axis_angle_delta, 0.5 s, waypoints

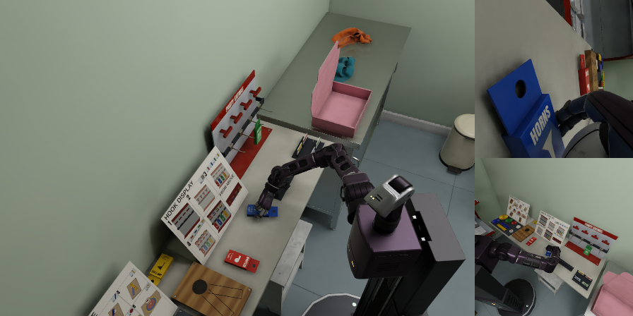R 408 -402 16, 58 -7 -81, 13 99 1, 51, tips 13 7 105, 20 71 106, 6 71 105, -8 34 52, -17 33 47. Base. Camera 445 608 1527, 2 -66 -75, -100 4 -6

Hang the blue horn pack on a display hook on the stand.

position: 0.0 0.0 1.5; gripper: 3.6; thumb: 0.0 1.5 -0.2; index: -0.1 -0.9 -0.1; middle: -0.1 -0.9 -0.2; ring: 0.0 0.0 -0.3; little: 0.0 0.0 -0.3
base: 0.0 0.0 0.0
